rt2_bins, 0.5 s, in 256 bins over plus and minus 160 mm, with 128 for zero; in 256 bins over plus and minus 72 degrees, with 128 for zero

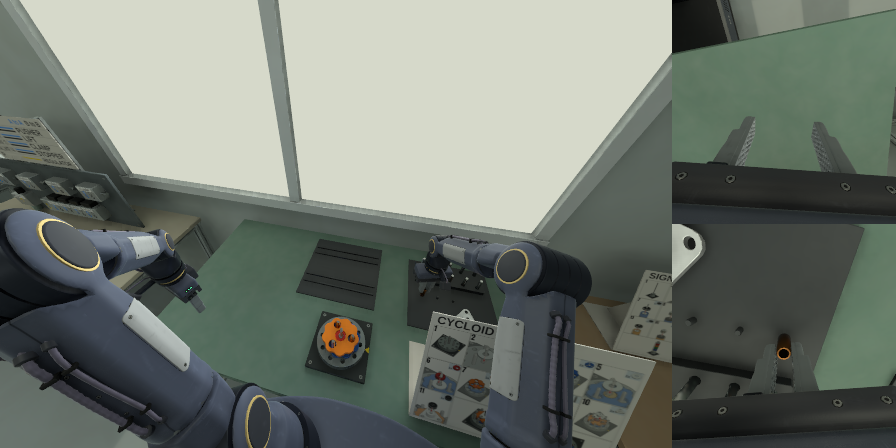R 590 -173 49, 0 0 -100, -30 95 0, 15. L 278 500 182, 0 0 -100, 26 97 0, 60. Base. Camera 55 23 762, 73 19 -65, 25 -97 0

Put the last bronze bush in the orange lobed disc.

0 123 133 163 128 128 128 255 128 128 128 128 128 128 117 128 128 128
